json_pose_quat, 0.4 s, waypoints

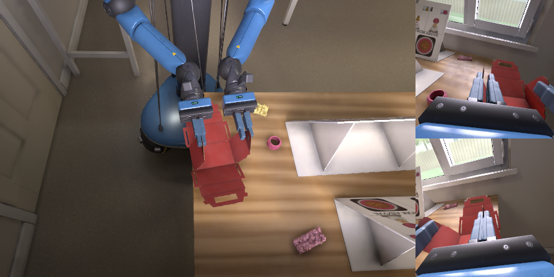R 511 42 92, 98 19 -11, 19 -98 0, 1. L 486 170 92, 98 18 -10, 18 -98 0, 13. Base. Camera 819 20 746, -44 6 -90, 1 100 6
{"right": {"position": [0.511, 0.042, 0.092], "rotation": [0.066, -0.740, -0.071, -0.665], "gripper": 0.001}, "left": {"position": [0.486, 0.170, 0.092], "rotation": [0.061, -0.738, -0.066, -0.669], "gripper": 0.013}, "base": [0.000, 0.000, 0.000]}

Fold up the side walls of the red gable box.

{"right": {"rotation": [0.066, -0.741, -0.071, -0.665], "gripper": 0.000}, "left": {"rotation": [0.061, -0.739, -0.066, -0.668], "gripper": 0.000}}
